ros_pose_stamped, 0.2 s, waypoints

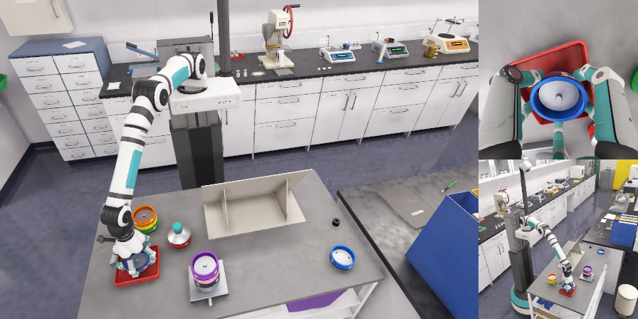R 679 -310 37, 3 1 -100, -29 96 0, 82, tips 0 -48 146, 47 -14 146, 29 40 146, -28 40 146, -46 -14 146. Base. Camera 1279 -68 943, -75 18 -64, 24 97 -1
pose: {position: {x: 0.6793, y: -0.3103, z: 0.0371}, orientation: {x: -0.149, y: 0.989, z: 0.003, w: 0.016}}
gripper: {position: 0.0819}
thumb: {thumb_x: 0.0000, thumb_y: -0.0484, thumb_z: 0.1459}
index: {index_x: 0.0474, index_y: -0.0143, index_z: 0.1462}
middle: {middle_x: 0.0293, middle_y: 0.0400, middle_z: 0.1463}
ring: {ring_x: -0.0281, ring_y: 0.0399, ring_z: 0.1462}
little: {little_x: -0.0458, little_y: -0.0140, little_z: 0.1461}
base: {forward: 0.0000, left: 0.0000, turn_left: 0.000}

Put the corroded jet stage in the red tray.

pose: {position: {x: 0.6798, y: -0.3107, z: 0.0280}, orientation: {x: -0.148, y: 0.989, z: 0.002, w: 0.017}}
gripper: {position: 0.0670}
thumb: {thumb_x: 0.0000, thumb_y: -0.0163, thumb_z: 0.1334}
index: {index_x: 0.0002, index_y: 0.0015, index_z: 0.1222}
middle: {middle_x: -0.0006, middle_y: -0.0010, middle_z: 0.1216}
ring: {ring_x: 0.0015, ring_y: 0.0009, ring_z: 0.1222}
little: {little_x: -0.0010, little_y: 0.0023, little_z: 0.1230}
base: {forward: -0.0002, left: 0.0002, turn_left: 0.000}
